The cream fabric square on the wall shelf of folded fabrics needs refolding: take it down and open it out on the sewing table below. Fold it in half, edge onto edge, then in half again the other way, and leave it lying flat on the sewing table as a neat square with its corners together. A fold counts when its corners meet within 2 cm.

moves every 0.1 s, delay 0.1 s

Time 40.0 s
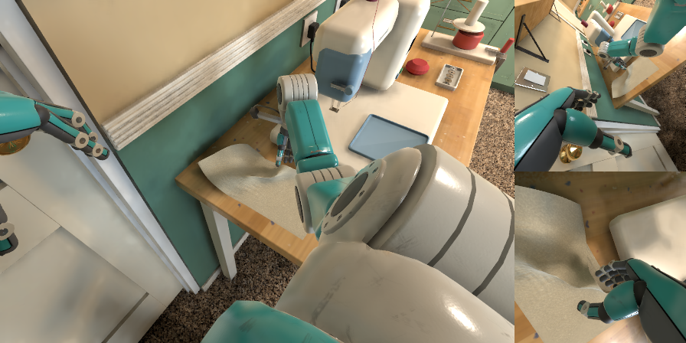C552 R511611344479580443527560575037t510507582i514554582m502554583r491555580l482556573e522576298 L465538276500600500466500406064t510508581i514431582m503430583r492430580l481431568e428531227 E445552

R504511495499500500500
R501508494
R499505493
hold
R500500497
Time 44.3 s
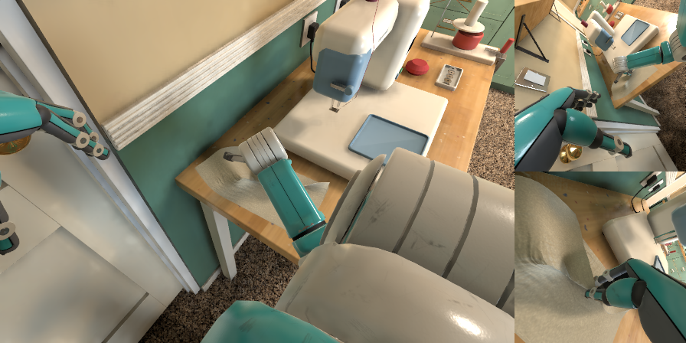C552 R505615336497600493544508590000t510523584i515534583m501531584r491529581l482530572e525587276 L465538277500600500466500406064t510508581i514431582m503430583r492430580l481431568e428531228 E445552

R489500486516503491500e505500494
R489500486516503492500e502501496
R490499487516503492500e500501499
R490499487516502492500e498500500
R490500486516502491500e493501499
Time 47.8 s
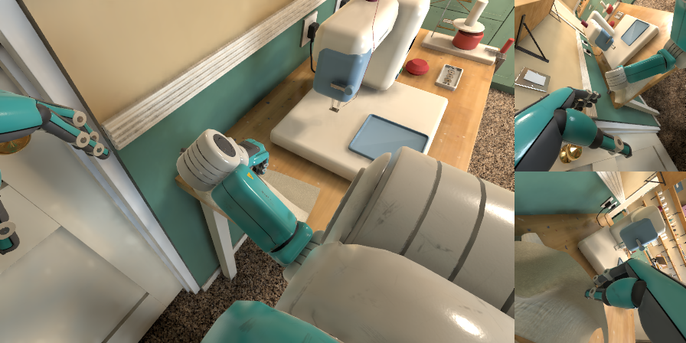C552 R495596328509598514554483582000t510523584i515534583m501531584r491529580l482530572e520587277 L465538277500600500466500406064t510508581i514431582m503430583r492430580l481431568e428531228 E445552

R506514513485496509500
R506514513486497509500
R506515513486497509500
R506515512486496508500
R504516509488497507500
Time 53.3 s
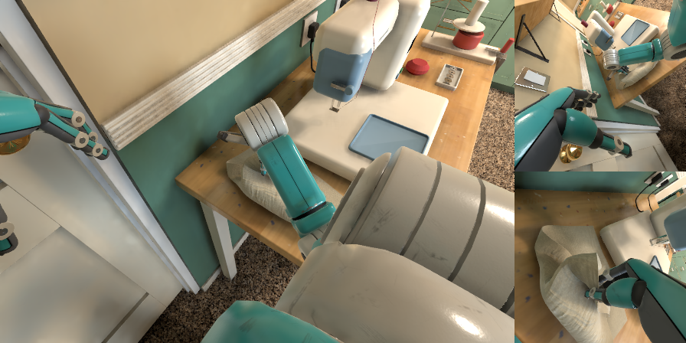C552 R503605334491597480542522588000t510523584i515534583m501531584r491529580l482530572e525585282 L465538276500600500466500406064t510508581i514431582m503430583r492430580l481431568e428531227 E445552

R493502471517502492500e514503479
R494503472517502492500e513501482
R495503474517502491500
R496503475517502491500
R496503475517502491500
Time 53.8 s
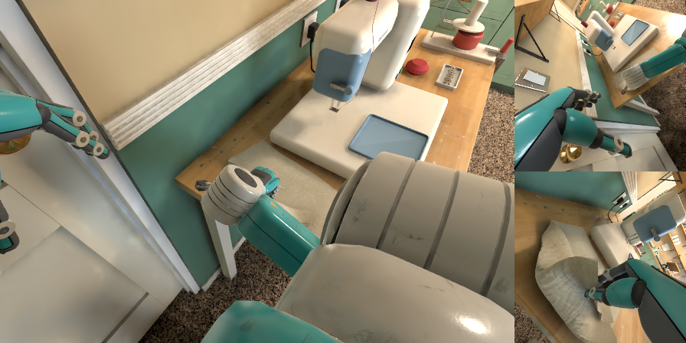C552 R499606320507599514546485587000t510523584i515534583m501531584r491529580l482530572e530587269 L465538277500600500466500406064t510508581i514431582m503430583r492430580l481431568e428531228 E445552

R496504475517502491500
R496503477515502491500
R498502485510501494500
hold
hold
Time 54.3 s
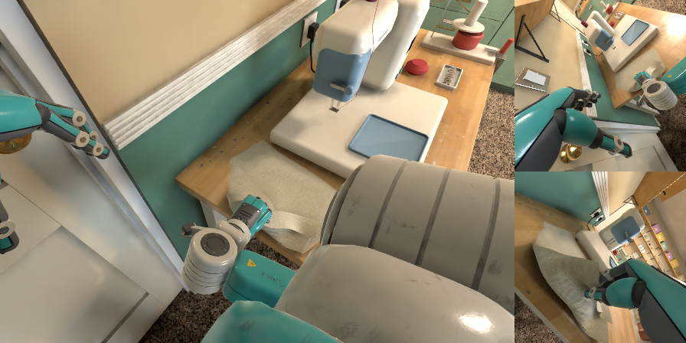C552 R497608310521591536545458579000t510523584i515533583m501531584r492529580l482530572e531587261 L465538277500600500466500406064t510508581i514431582m503430583r492430580l481431568e428531228 E445552

hold
hold
R497503492506501497500
R492507485511502494500
R490511482513502492500
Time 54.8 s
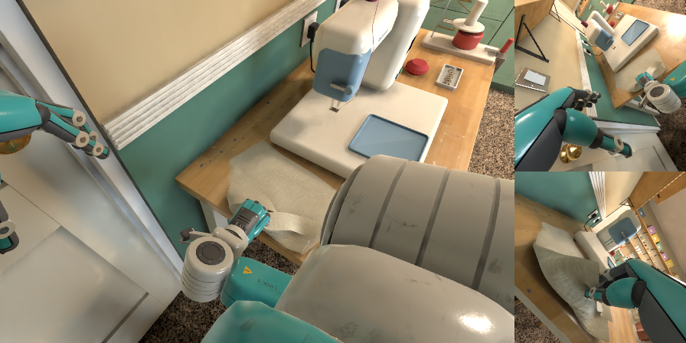C552 R496609308524588541544453576000t510523584i515533583m501531584r492529580l482530572e530587261 L465538277500600500466500406064t510508581i514431582m503430583r492430580l481431568e428531228 E445552

R490513482513501492500
R492514483512500493500
R493516484510500495500
R494518486508500496500e485501503
R495520489506499497500e485501508
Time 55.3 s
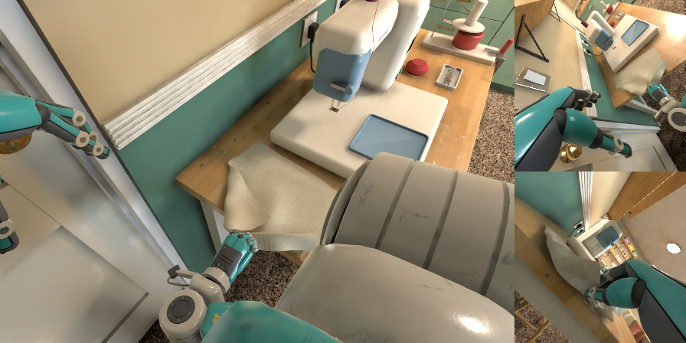C552 R492616300534574558538433563000t510523584i515533583m501531584r492529580l482530572e523588257 L465538277500600500466500406064t510508581i514431582m503430583r492430580l481431568e428531228 E445552

R497521491504499498500e485501508
R498520493502499498500e485500506
R499512496e490500504
R500504498500500500500
hold
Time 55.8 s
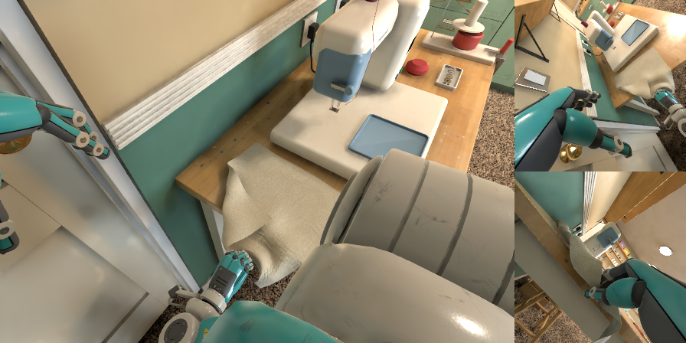C552 R490625297536569562535428560000t510523584i515534583m501531584r492529580l482530572e517588260 L465538277500600500466500406064t510508581i514431582m503430583r492430580l481431568e428531228 E445552

hold
hold
hold
hold
hold
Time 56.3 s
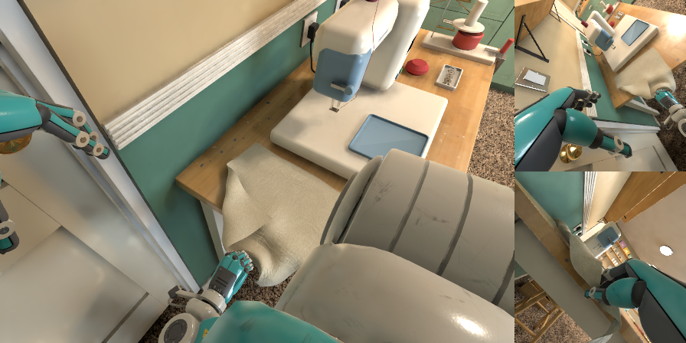C552 R490625297536569562535428560000t510523584i515534583m501531584r492529580l482530572e517588260 L465538277500600500466500406064t510508581i514431582m503430583r492430580l481431568e428531228 E445552

hold
hold
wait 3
Rt500511497i499496498m501498498r500501500l499502500
Rt500501499i500505501m500507500r498510502l497510502
Rt500489500i500516501m500519501r498522502l498521501
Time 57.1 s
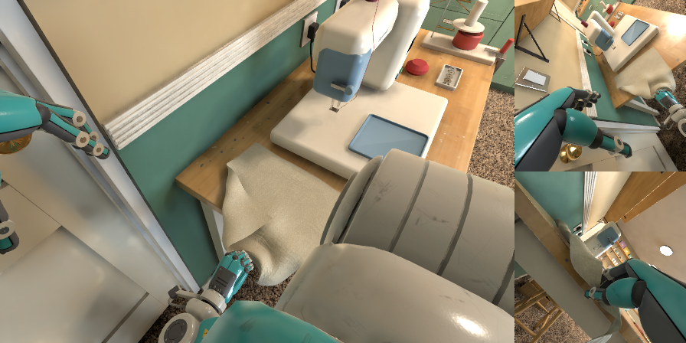C552 R490625297536570562535428560000t510523584i515533583m502531584r492529580l482530572e517588260 L465538277500600500466500406064t510508581i514431582m503430583r492430580l481431568e428531228 E445552

Rt500483499i499520500m500522500r500523500l500521500
Ri499515499m501516499r501514499
Rr502508498l501507499
Rt500497499m501502499l501504499
hold
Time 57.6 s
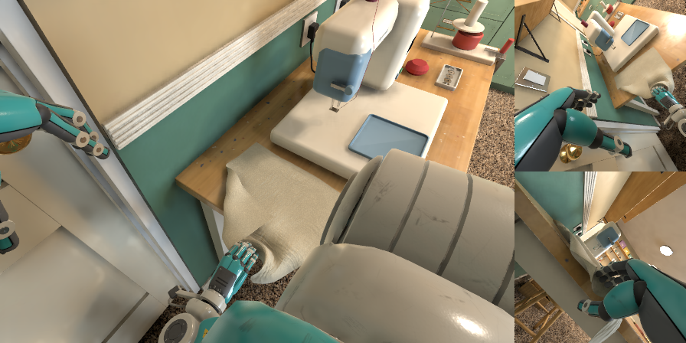C552 R490625297536570562535428560036t510508583i514554583m502554583r491554581l481554573e517588260 L465538277500600500466500406064t510508581i514431582m503430583r492430580l481431568e428531228 E445552

hold
hold
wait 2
R499494495497498502500
R497488491493496504500
R496486489492495505500
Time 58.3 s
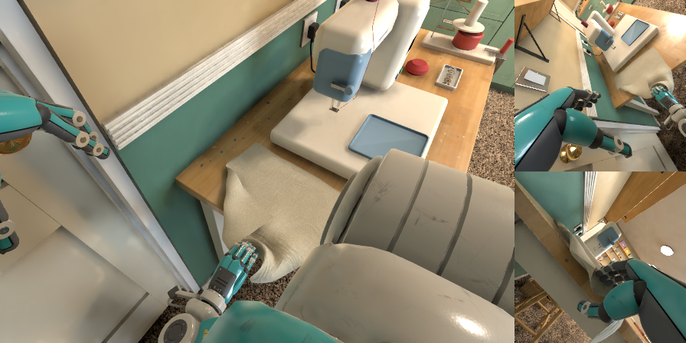C552 R490624296535571561535429562037t510507582i514554583m503554583r492555580l482556572e518588260 L465538277500600500466500406064t510508581i514431582m503430583r492430580l481431568e428531228 E445552

R497487490492496504500
R498491494495497502500
hold
hold
R501500499
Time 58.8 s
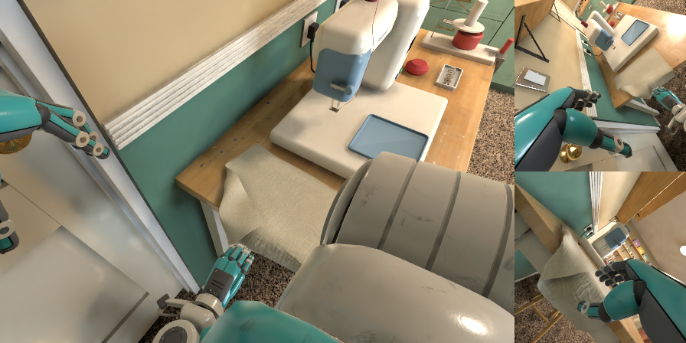C552 R488619293527579555534438571037t510507582i514554583m503554583r492555580l482556572e523588258 L465538277500600500466500406064t510508581i514431582m503430583r492430580l481431568e428531228 E445552

hold
hold
hold
hold
hold
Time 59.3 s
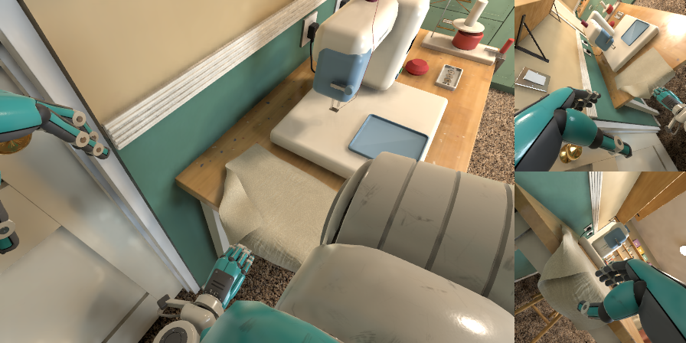C552 R488619293527579555534438571037t510507582i514554583m503554583r492555580l482556572e523588258 L465538277500600500466500406064t510508581i514431582m503430583r492430580l481431568e428531228 E445552

hold
hold
hold
hold
hold
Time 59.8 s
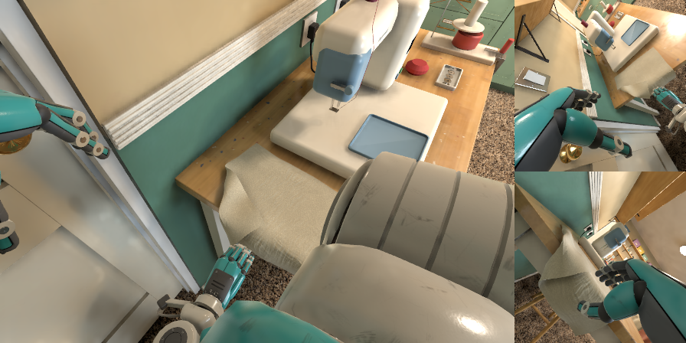C552 R488619293527579555534438571037t510507582i514554583m503554583r492555580l482556572e523588258 L465538277500600500466500406064t510508581i514431582m503430583r492430580l481431568e428531228 E445552

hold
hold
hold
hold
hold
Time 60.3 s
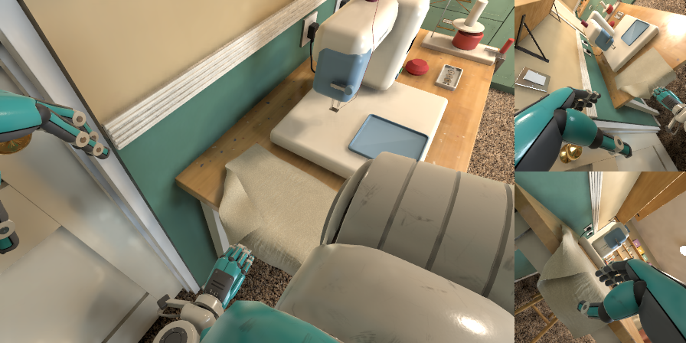C552 R488619293527579555534438571037t510507582i514554583m503554583r492555580l482556572e523588258 L465538277500600500466500406064t510508581i514431582m503430583r492430580l481431568e428531228 E445552

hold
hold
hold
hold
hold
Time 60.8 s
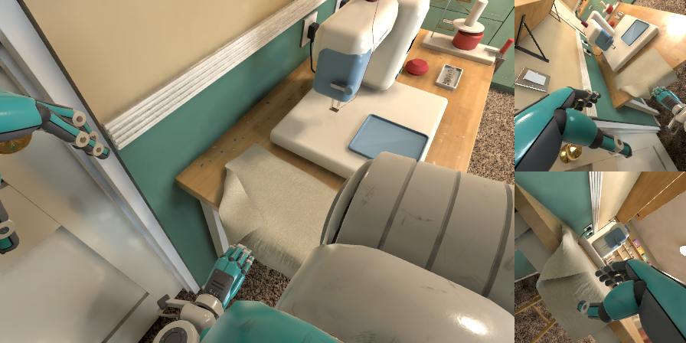C552 R488619293527579555534438571037t510507582i514554583m503554583r492555580l482556572e523588258 L465538277500600500466500406064t510508581i514431582m503430583r492430580l481431568e428531228 E445552

R501501501502494498500
R502503503504487495500
R502503504506483494500
R502503505506483494500
R503503505506484494500
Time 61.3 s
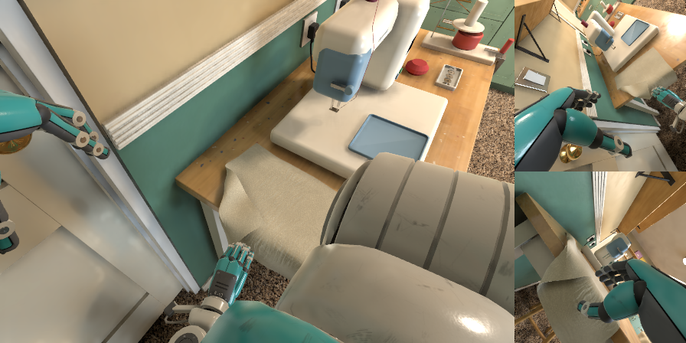C552 R488620294522574563520433572037t510507582i514554583m503554583r492555580l482556572e526588260 L465538277500600500466500406064t510508581i514431582m503430583r492430580l481431568e428531228 E445552

R503503504505484493500
R502503504505484494500
R502504504505484494500
R502504504505484494500
R502503504506484494500
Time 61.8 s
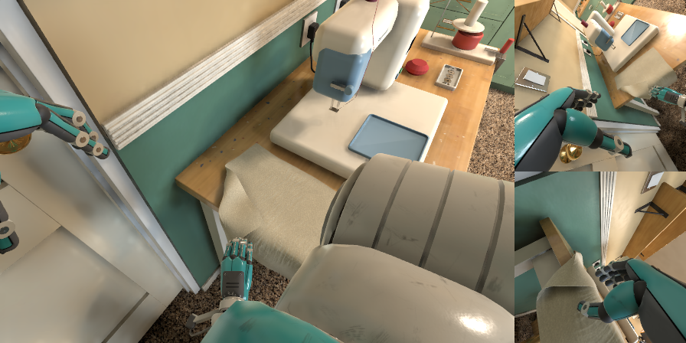C552 R489622297510566575491426566037t510507582i514554583m503554583r492555580l482556572e533587265 L465538277500600500466500406064t510508581i514431582m503430583r492430580l481431568e428531228 E445552

R502503504506484494500
R503503504505483494500
R503503505505483494500
R503503505506484493500
R502503504506484493500
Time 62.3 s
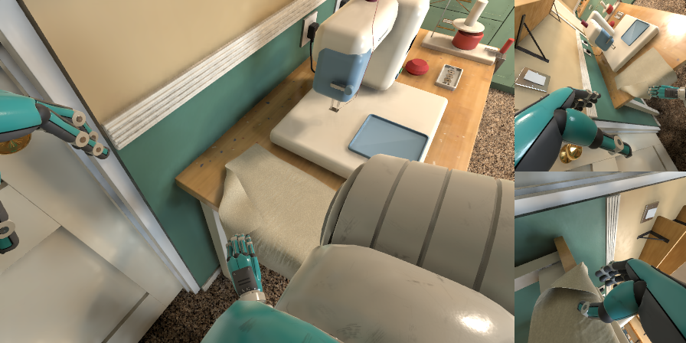C552 R489624299495559581466423554037t510507582i514554583m503554583r492555580l482556572e538584271 L465538277500600500466500406064t510508581i514431582m503430583r492430580l481431568e428531228 E445552

R502503504505484494500
R502503505505484494500
R502503505505485494500
R500502506504488496500
R498501507503492497500
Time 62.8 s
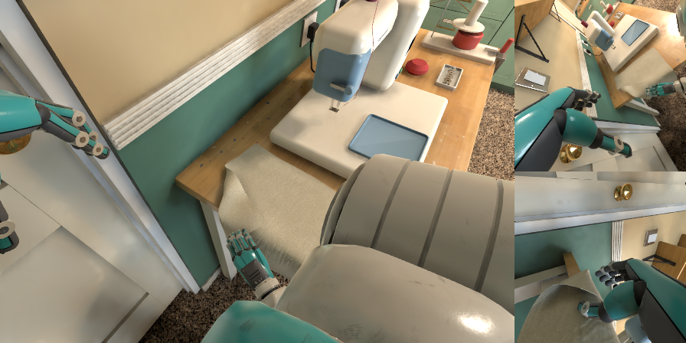C552 R490626303475552582442424530037t510507582i514554583m503554583r492555580l482556572e542581278 L465538277500600500466500406064t510508581i514431582m503430583r492430580l481431568e428531228 E445552

R495500508502496498500
R493499509
R492499510
R492499509
R493498508
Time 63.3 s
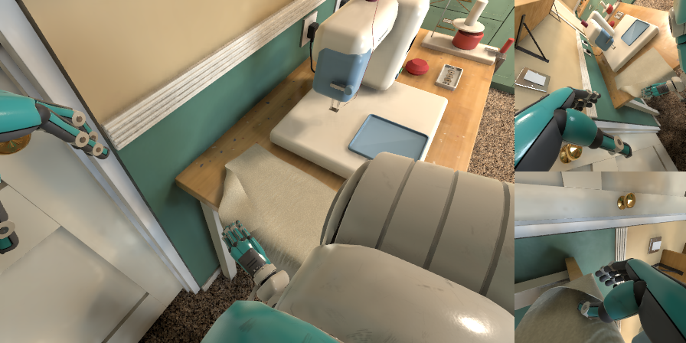C552 R487626308471550581438425524037t510507582i514554583m503554583r492555580l482556572e541581282 L465538277500600500466500406064t510508581i514431582m503430583r492430580l481431568e428531228 E445552

R495497508
R499494505
R502492502
R502494500
R501497499500499500500
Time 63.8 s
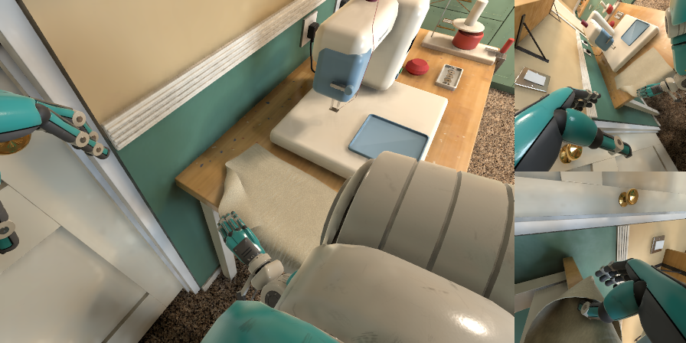C552 R485624311471550581438425524037t510507582i514554583m503554583r492555580l482556572e541580284 L465538277500600500466500406064t510508581i514431582m503430583r492430580l481431568e428531228 E445552

hold
hold
hold
hold
hold
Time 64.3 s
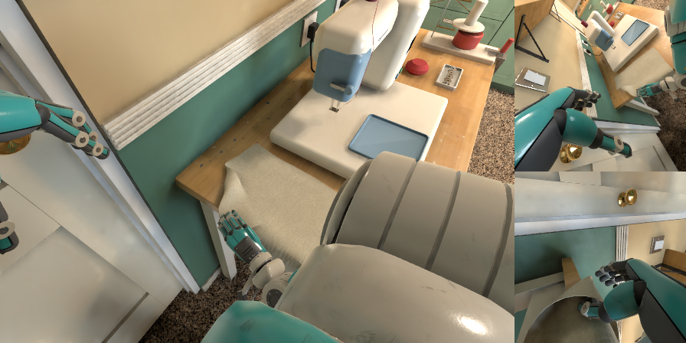C552 R485623311470550581438425523037t510507582i514554583m503554583r492555580l482556572e541579285 L465538277500600500466500406064t510508581i514431582m503430583r492430580l481431568e428531228 E445552

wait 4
Rt500506500i500495500m500495500r500495500l500495500
hold
Ri500495500m500495500r500495500l500496500
Rt500504500i500495500m500495500r500495500l500496500
Rt500504500i500494500m500495500r500495500l500495500
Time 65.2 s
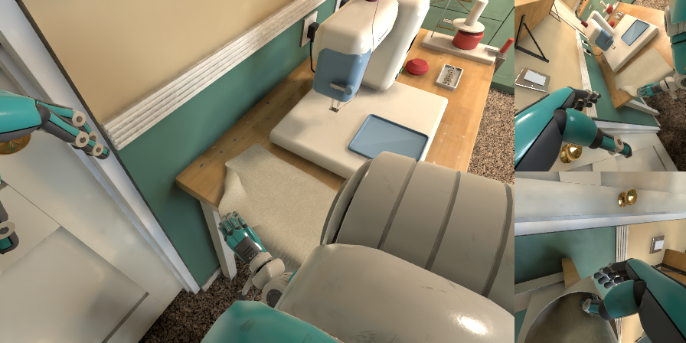C552 R485623311470550581438425523027t510512582i514549583m503549583r492550580l482551572e541579285 L465538277500600500466500406064t510508581i514431582m503430583r492430580l481431568e428531228 E445552

Rt500504500i500494500m500494500r500495500l500495500
Rt500504500i500494500m500494500r500495500l500495500
Rt500505500i500494500m500494500r500495500l500495500
Ri500494500m500494500r500495500l500494500
Rt499505500i500494500m500494500r500495500l500494500
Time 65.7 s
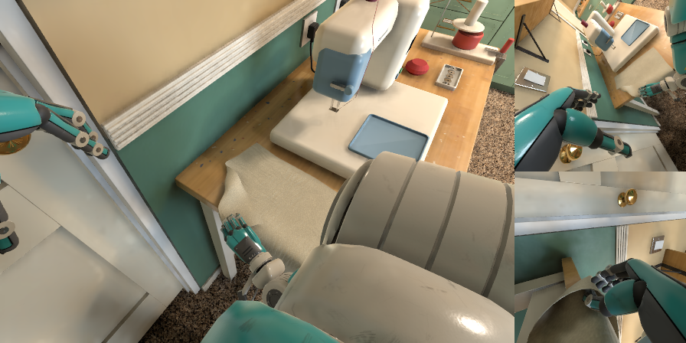C552 R485623311470550581438425523013t510518582i514541583m503541583r492543580l481544572e541579285 L465538277500600500466500406064t510508581i514431582m503430583r492430580l481431568e428531228 E445552

Rt499505500i500493500m500494500r500495500l501494500
Rt500505500i500493499m500494500r500495500l501494500
Rt500506500i500493498m500494500r500495500l500494500
Rt500506500m500494499r500495500l500494500
Rt500508499r500495500
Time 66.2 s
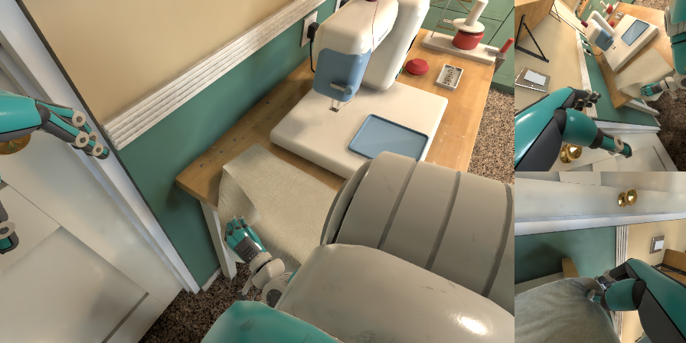C552 R485623311470550581438425523000t510523583i514533583m502533584r492535580l482534573e541579285 L465538277500600500466500406064t510508581i514431582m503430583r492430580l481431568e428531228 E445552

Rt501509498i500497499r500495500
Rt501512496i499496498m501495497
hold
hold
R501499500t501512497
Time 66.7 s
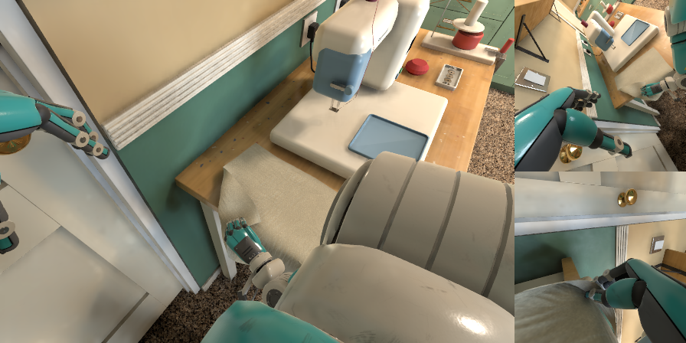C552 R485623311470550581438425523000t509523583i514532582m502531584r491529581l482530572e541579285 L465538277500600500466500406064t510508581i514431582m503430583r492430580l481431568e428531228 E445552

hold
R500498499
hold
hold
hold
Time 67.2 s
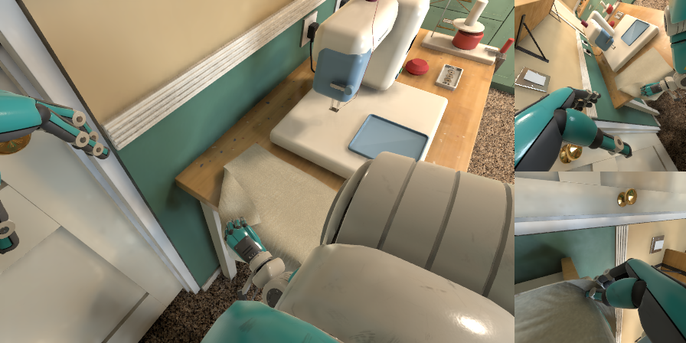C552 R485623311470550581438425523000t510523584i514533583m502531584r492529581l482530572e541579285 L465538277500600500466500406064t510508581i514431582m503430583r492430580l481431568e428531228 E445552

R500498499
hold
hold
hold
hold
